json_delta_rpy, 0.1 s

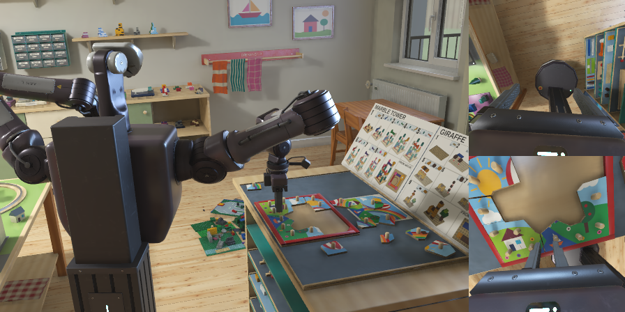R 290 -415 64, 0 -1 -100, -100 -6 0, 24. L 282 138 205, 0 0 -100, 0 -100 0, 110. Base. Camera -983 -361 667, 95 6 -32, 5 -100 -4

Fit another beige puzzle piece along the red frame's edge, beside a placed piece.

{"right": {"position": {"x": 15.4, "y": 3.7, "z": 0.0}, "rotation": {"roll": 0.4, "pitch": -0.1, "yaw": 1.3}}, "left": {"position": {"x": 0.4, "y": 0.0, "z": -0.1}}}
